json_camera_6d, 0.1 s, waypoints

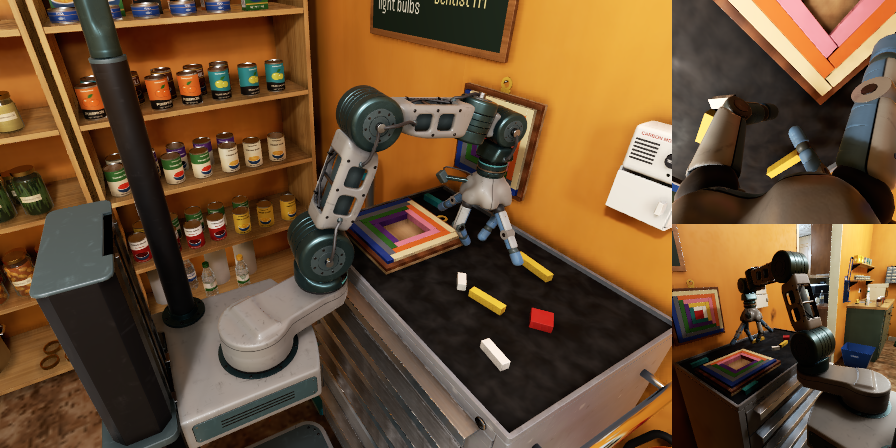R 320 28 959, -3 85 52, 90 -20 38, 28, tips 0 -24 157, 124 0 138, 0 23 158, -124 0 139. Base. Camera 1567, -2 -84 -54
{"arm": {"position": [0.320, 0.028, 0.959], "rotation": [-0.433, -0.481, 0.763, 0.901, -0.202, 0.384], "gripper": 0.028, "thumb": [0.000, -0.024, 0.157], "index": [0.124, 0.000, 0.138], "middle": [0.000, 0.023, 0.158], "ring": [-0.124, 0.000, 0.139]}, "base": [0.000, 0.000, 0.000]}

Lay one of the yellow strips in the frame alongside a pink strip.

{"arm": {"position": [0.404, 0.043, 0.932], "rotation": [-0.436, -0.477, 0.763, 0.900, -0.206, 0.385], "gripper": 0.028, "thumb": [0.000, -0.024, 0.157], "index": [0.123, 0.000, 0.139], "middle": [0.000, 0.024, 0.157], "ring": [-0.123, 0.000, 0.138]}, "base": [0.000, 0.000, -0.001]}
